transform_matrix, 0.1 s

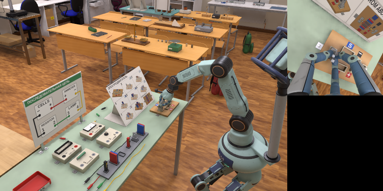R 289 -457 65, 26 -33 -91, -78 -63 1, 2, tips 0 -14 145, 2 4 145, -8 4 143. Base. Camera 1028 917 1054, -34 -79 -51, -92 40 1
matrix: 0.573 -0.779 0.255 0.289 -0.704 -0.627 -0.334 -0.457 0.420 0.011 -0.907 0.065; gripper: 0.002; thumb: 0.000 -0.014 0.145; index: 0.002 0.004 0.145; middle: -0.008 0.004 0.143
base: 0.000 0.000 0.000

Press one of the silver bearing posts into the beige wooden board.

matrix: 0.573 -0.779 0.256 0.289 -0.704 -0.627 -0.334 -0.457 0.420 0.012 -0.907 0.060; gripper: 0.026; thumb: 0.000 0.011 0.129; index: -0.026 -0.015 0.116; middle: 0.019 -0.011 0.120
